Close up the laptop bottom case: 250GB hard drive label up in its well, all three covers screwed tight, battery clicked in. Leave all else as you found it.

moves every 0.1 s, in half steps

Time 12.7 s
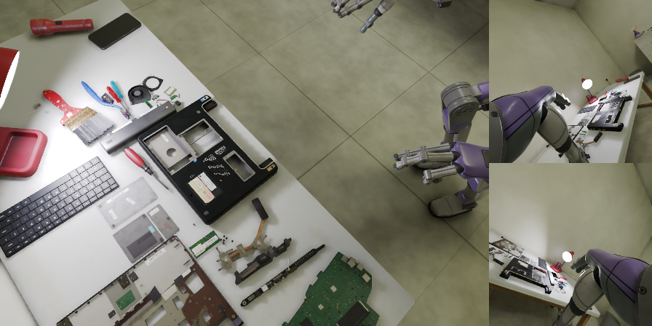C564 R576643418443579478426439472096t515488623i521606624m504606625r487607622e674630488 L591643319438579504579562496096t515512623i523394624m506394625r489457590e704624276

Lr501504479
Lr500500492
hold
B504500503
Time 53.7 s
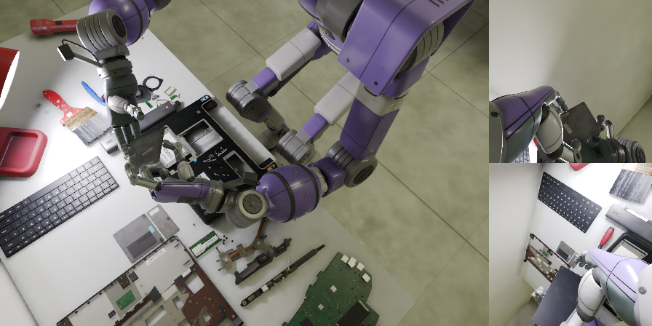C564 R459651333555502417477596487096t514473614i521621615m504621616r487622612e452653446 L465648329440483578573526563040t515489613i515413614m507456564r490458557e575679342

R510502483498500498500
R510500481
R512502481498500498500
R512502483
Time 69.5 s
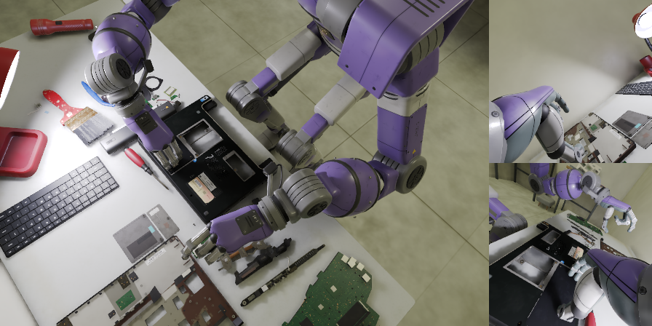C564 R466690353508599507565500424059t515509624i521584625m504582624r488585621e451654438 L492668287446579471569561538045t515494620i515412621m506456574r490460566e599672335

R503504494m500506502
R500504496
Rt500502500m500506502
Rt500503500
Rt500503500
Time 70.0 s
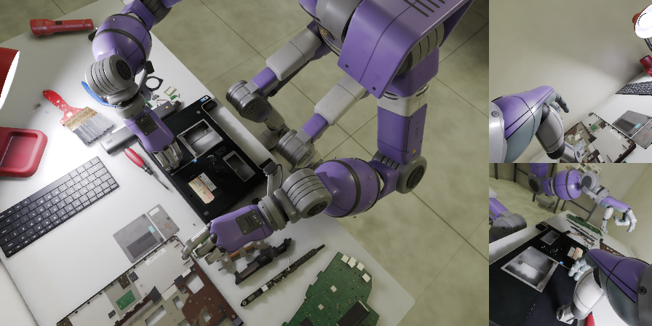C564 R466690352508599506565500424062t515508624i521584625m504585626r488585621e451654437 L492668287446579471569561538045t515494620i515412621m506456574r490460566e599672335

Rt500502500
hold
R502504498
R504504496
R506504497
R507504495m500504500
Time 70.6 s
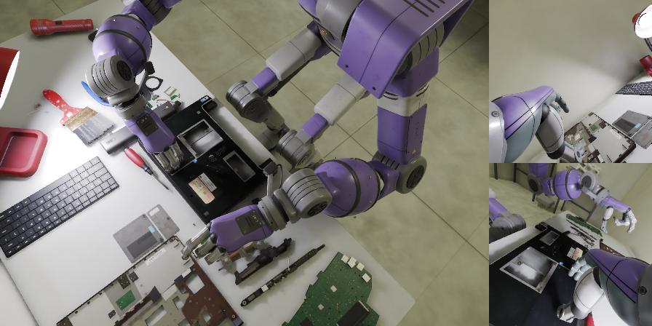C564 R467690352508599506565500424060t515509624i521584625m504585626r488585621e451654437 L492668287446579471569561538045t515494620i515412621m506456574r490460566e599672335

R505504494
R503504494
hold
hold
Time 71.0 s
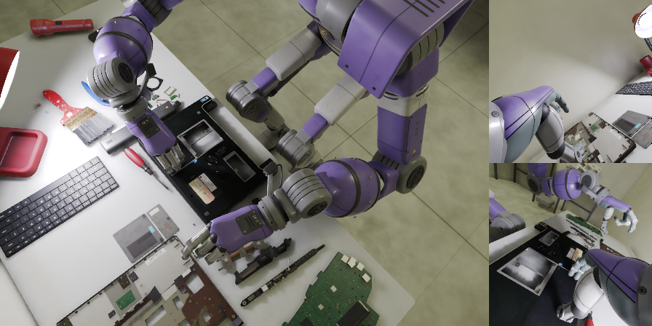C564 R468690351508599507565500424061t515509624i521584625m504585625r488585621e452654436 L492668287446579471569561538045t515494620i515412621m506456574r490460566e599672335

hold
R495494506500500500500
R491490511498500498500
R488492519496500496500m500500501
R485498525496500496500m500497500
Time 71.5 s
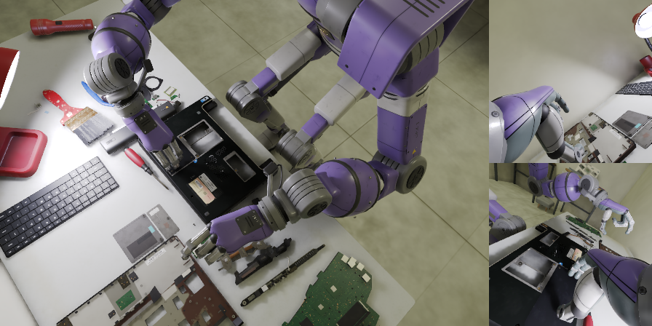C564 R466688353509599505565498424062t515509624i521584625m504588626r488585621e451654438 L492668287446579471569561538045t515494620i515412621m506456574r490460566e599672335

R483504524496500496500m500496499
R488508519496500496500
R493508511
hold
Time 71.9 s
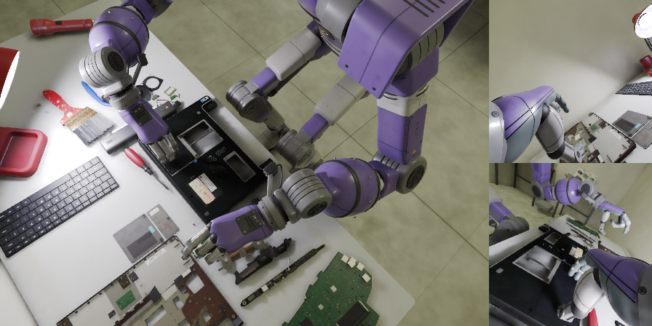C564 R464689357512599503565494425059t515510624i521584625m504584625r488585621e451653443 L492668287446579471569561538045t515494620i515412621m506456574r490460566e599672335

hold
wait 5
R500504500t499498500
R502504498
R502504496
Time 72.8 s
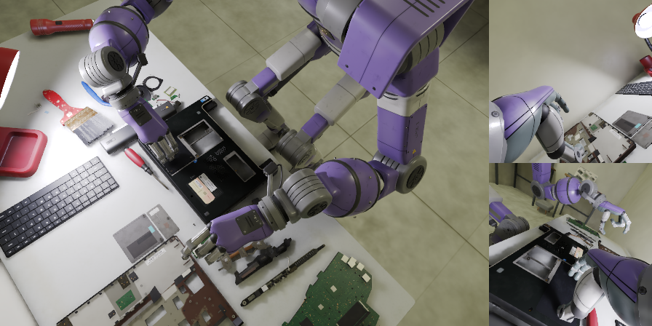C564 R464689357512599503565495424060t515509624i521584625m504584625r488585621e451653443 L492668287446579471569561538045t515494620i515412621m506456574r490460566e599672335

R505504494
R505504494
R505504492
R505504492t500502500
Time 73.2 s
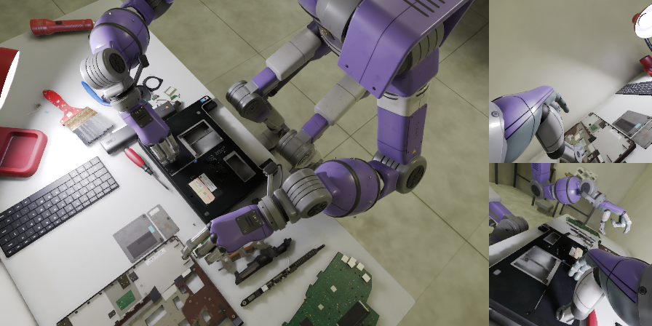C564 R465689356511599503565495424063t515506624i521584625m504584625r488585621e452654442 L492668287446579471569561538045t515494620i515412621m506456574r490460566e599672335

R505504494
R502504496t500504500
Rt500504501
Rt500505501
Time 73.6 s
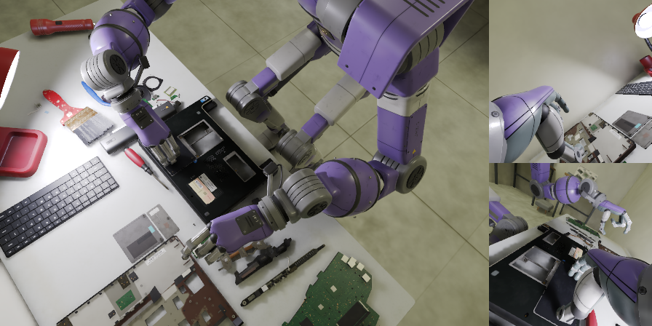C564 R465689355511599503565495424062t515507624i521584625m504584625r488585621e452654441 L492668287446579471569561538045t515494620i515412621m506456574r490460566e599672335

hold
Rt499505500
Rt499506500
R500500500500500500500
R500496502
